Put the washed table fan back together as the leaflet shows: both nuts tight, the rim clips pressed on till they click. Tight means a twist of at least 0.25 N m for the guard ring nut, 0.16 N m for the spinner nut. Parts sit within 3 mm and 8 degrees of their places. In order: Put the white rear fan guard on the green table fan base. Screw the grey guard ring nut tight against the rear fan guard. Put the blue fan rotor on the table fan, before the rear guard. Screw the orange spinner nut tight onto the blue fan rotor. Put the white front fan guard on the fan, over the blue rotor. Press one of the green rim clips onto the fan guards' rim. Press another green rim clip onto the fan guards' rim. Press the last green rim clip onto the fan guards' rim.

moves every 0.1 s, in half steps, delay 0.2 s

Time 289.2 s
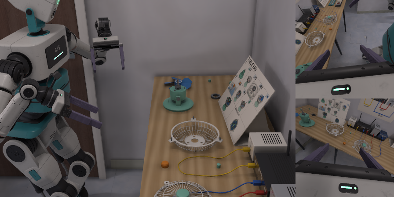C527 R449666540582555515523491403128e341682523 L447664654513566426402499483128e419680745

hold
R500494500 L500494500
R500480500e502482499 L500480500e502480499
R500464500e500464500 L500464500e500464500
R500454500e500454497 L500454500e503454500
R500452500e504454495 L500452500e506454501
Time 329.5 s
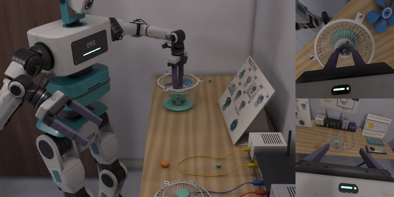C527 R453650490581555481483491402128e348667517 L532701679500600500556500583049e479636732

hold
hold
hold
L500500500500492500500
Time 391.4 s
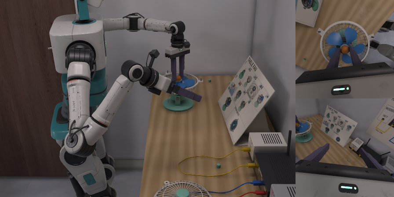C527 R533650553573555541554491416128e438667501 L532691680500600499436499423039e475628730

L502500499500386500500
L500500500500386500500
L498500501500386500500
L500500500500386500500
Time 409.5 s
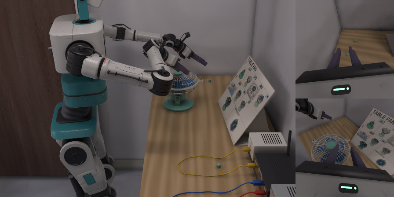C527 R541676658556565551567500426044e506640546 L577704750577562518522500403034e453648741

R538564440502480499500e473502423 L498528497
R536566441500480500496e474502437
R534564445500482500500e477500452
R530564450502484499500e484496465
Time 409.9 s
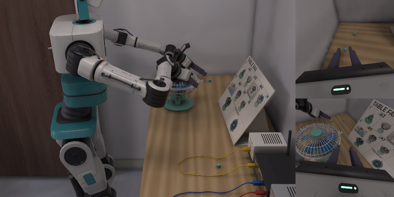C527 R550689644548565559577500437035e501640530 L577715749577562517522500403034e454650739

R524552462502488499500
R517534475500492500500 L500500500
R508516487
R502506496500498500503
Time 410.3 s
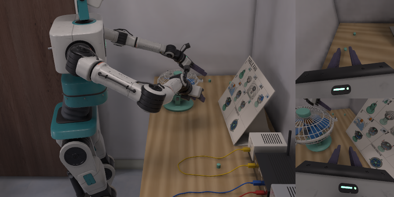C527 R556701634542564564584500445035e499639524 L577715749577562517522500403034e454650739

hold
R500500500
hold
R500498500500502500497
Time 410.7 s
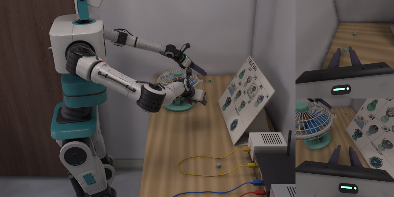C527 R557703633541564565585500447035e499639524 L577715749577562517522500403034e454650739

hold
hold
hold
L512514503
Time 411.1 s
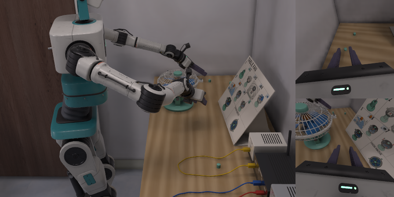C527 R557702633541564565584500446034e498639524 L577715749577562517522500403034e454650739

L525526504
L528530501
L524528505
R500500500 L521526505
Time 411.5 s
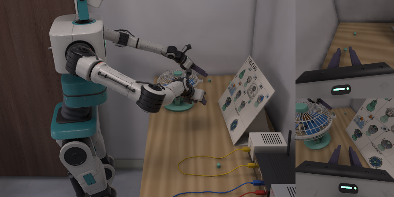C527 R557702633541564565584500446034e498639524 L581718749577562517522500403034e459652735

L521522505
L521524505
L519520506
L511512502
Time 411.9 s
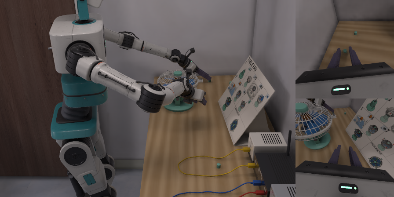C527 R557703633541564565584500446034e498639524 L585724750577562517522500403034e466653728

hold
hold
L501500502500500500472
hold
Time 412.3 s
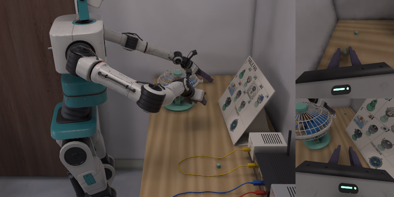C527 R557702633541564565584500446034e498639524 L587726751577562517522500403034e469653725

L500500500
hold
hold
hold
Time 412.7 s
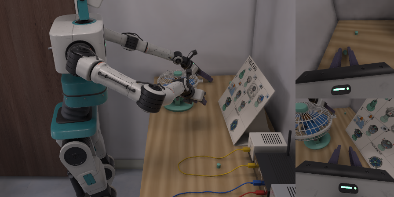C527 R557702633541564565584500446034e498639524 L587726751577562517522500403015e469653725

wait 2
L499478498
L495454496
L482438489498494501500
L467434479498488501500
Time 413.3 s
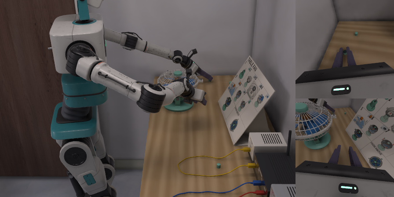C527 R557703633541564565584500446034e498639524 L587721750577562518522500403015e466651729

L455430473500484500500
L445430466500480500500
L438428464500476500500e462484533
L437430462500476500500
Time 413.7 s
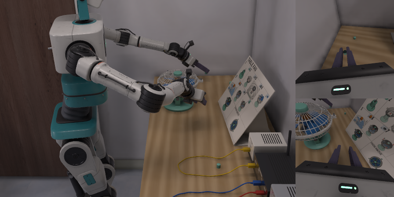C527 R557702633541564565584500446034e498639524 L578706745574562526534500406015e455650739

L435436459500478500500
L431442457498478501500
L427448455500476503500
L423456450500476503500
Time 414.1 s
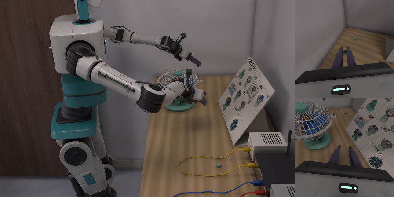C527 R557702633541564565584500446034e498639524 L563691736569561539550499413015e449647743

L421466447501474502500e512500493
L418472446501474502500e523494491
L415480446500474503500e530492487
L416488447500476503500e533500481
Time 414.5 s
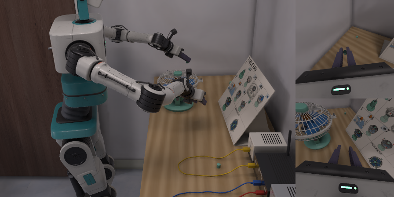C527 R557702633541564565584500446034e498639524 L546682724561561551565499424015e451646743

L429494455500480503500e535496479
R500500500 L444500462500484503500e534490482
L451502464500486503500e542462489
L454504464500488503500e556418491
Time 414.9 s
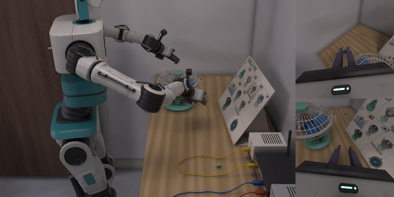C527 R557702633541564565584500446034e498639524 L530679715553561559576498434015e458645739

L459502471500490503500e558398487
L470502487501492504500e539424489
L486502498499494506500e517466493
hold
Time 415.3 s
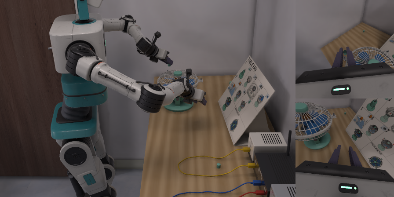C527 R557703633541564565584500446034e498639524 L522679709548561563580499440015e468628737

hold
L499518498e505496496
L497532500e506494495
L497528500e506494495
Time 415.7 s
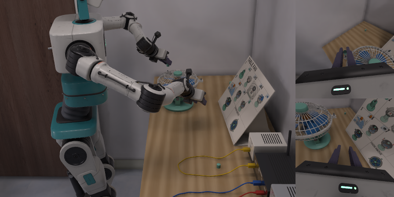C527 R557703633541564565584500446034e498639524 L521681709546562563581500441015e469626737

L497520500e505494496
L499518498e506492495
L500518500e505494496
L500518500e505496496
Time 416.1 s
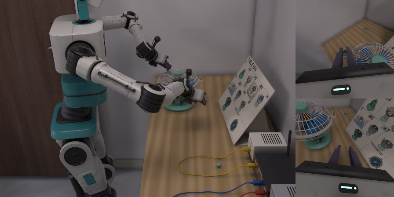C527 R557703633541564565584500446034e498639524 L521686709546562563581500441015e470625736

L500516500e505496496
L500508500e503496498
L500508500
hold
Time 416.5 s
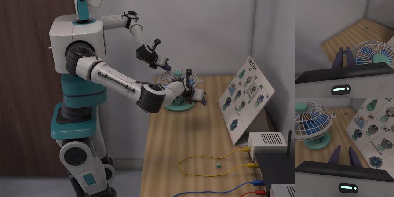C527 R556702633541564565584500446034e498639524 L521689709546561564581500441015e471624735

hold
L501500502500500500500
hold
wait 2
L500502500500500500514
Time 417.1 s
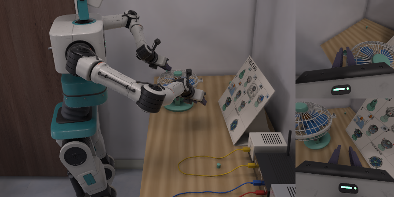C527 R557703633541564565584500446034e498639524 L521689709546562564581500441015e471624735

L500502500500500500509
hold
hold
hold
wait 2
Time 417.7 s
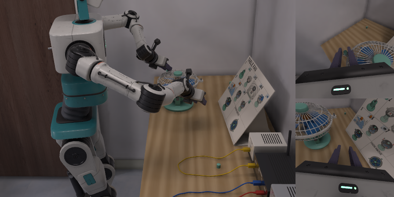C527 R557703633541564565584500446034e498639524 L521689709546561564581500441023e471624735

hold
R500502480 L492486486e509482496
R501506454 L489470478498502501505e514464489
R500508430500502500500 L506460495500506500500e504446499
R500508413500504500500 L529460523500508500503e481444519
R500512403498506501500 L550466550500510500500e460454537
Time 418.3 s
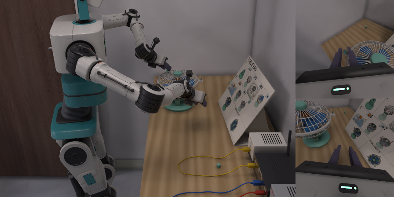C527 R557703627542564564584500446034e495637518 L520684706547562563580500440024e473617734

R501512400 L562474564498514501500
R501514400501504502500 L568478569500514500500
R501514400501506502500 L570478570500514500503
R501514400498504501500 L571478569500514500500
